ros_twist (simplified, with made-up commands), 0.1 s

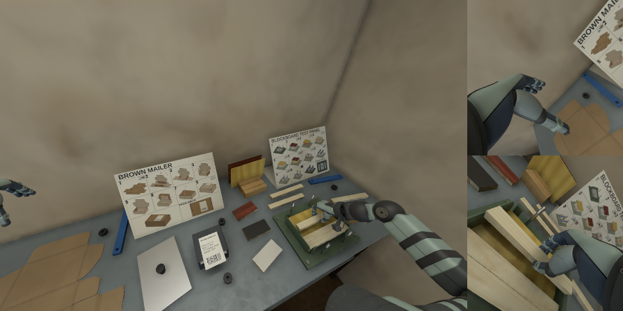R 349 -528 80, 1 2 -100, 100 0 1, 19, tips 12 23 104, 19 55 105, 6 55 105, -8 36 47. L 582 404 358, 0 0 -100, -100 0 0, 81, tips 13 10 103, 18 -89 104, 3 -89 105, -11 -90 102. Base. Head -22 37. Camera 134 -34 717, 74 -30 -60, -38 -93 0

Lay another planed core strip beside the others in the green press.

right_twist: {linear: {x: -0.006, y: -0.003, z: -0.058}, angular: {x: 0.00, y: 0.00, z: 0.00}}
right_gripper: {position: 0.005}
right_thumb: {thumb_x: 0.000, thumb_y: 0.000, thumb_z: 0.000}
right_index: {index_x: 0.000, index_y: 0.000, index_z: 0.000}
right_middle: {middle_x: 0.000, middle_y: 0.000, middle_z: 0.000}
right_ring: {ring_x: 0.000, ring_y: 0.000, ring_z: 0.000}
left_twist: {linear: {x: 0.000, y: 0.000, z: 0.000}, angular: {x: 0.00, y: 0.00, z: 0.00}}
left_gripper: {position: 0.081}
left_thumb: {thumb_x: 0.000, thumb_y: 0.000, thumb_z: 0.000}
left_index: {index_x: 0.000, index_y: 0.000, index_z: 0.000}
left_middle: {middle_x: 0.000, middle_y: 0.000, middle_z: 0.000}
left_ring: {ring_x: 0.000, ring_y: 0.000, ring_z: 0.000}
cmd_vel: {linear: {x: 0.000, y: 0.000}, angular: {z: 0.00}}
head: {pan: 0.00, tilt: 0.00}
